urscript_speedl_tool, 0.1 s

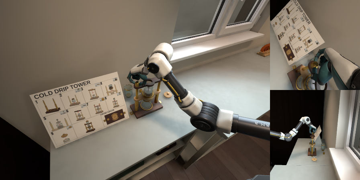R 17 422 483, 2 100 0, -84 1 55, 9, tips 15 30 108, 22 64 109, 6 45 70, -10 42 62, -22 41 56. Base. Camera 662, 1 69 72, 100 -1 0

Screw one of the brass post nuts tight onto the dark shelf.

speedl(in_tool([0.000, 0.004, 0.003, 0.00, 0.00, 0.00]), a=5)
rq_move(255)
set_thumb([0.000, 0.000, 0.000])
set_index([0.000, 0.000, 0.000])
set_middle([0.000, 0.000, 0.000])
set_ring([0.000, 0.000, 0.000])
set_little([0.000, 0.000, 0.000])
set_base([0.000, 0.000, 0.00])
